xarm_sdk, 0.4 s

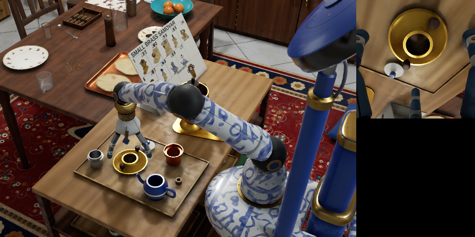R 552 42 89, -1 0 -100, 100 -1 -1, 142, tips 0 -81 147, 71 41 147, -70 40 147. Base. Camera -138 959 1209, 36 -67 -65, -88 -48 0
arm.set_servo_cartesian([552.0, 41.5, 89.2, -179.7, 0.1, 89.7])
arm.set_gripper_position(850)
arm.move_thumb(0.0, -81.2, 146.8)
arm.move_index(70.7, 40.9, 146.7)
arm.move_middle(-70.4, 40.4, 147.0)
base.move(0.0, 0.0, 0.0)

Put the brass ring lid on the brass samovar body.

arm.set_servo_cartesian([553.7, 47.1, 80.3, -180.0, -0.2, 89.9])
arm.move_thumb(0.0, -80.6, 146.7)
arm.move_index(70.6, 40.8, 146.8)
arm.move_middle(-70.6, 41.1, 146.8)
base.move(-0.1, 0.0, 0.0)
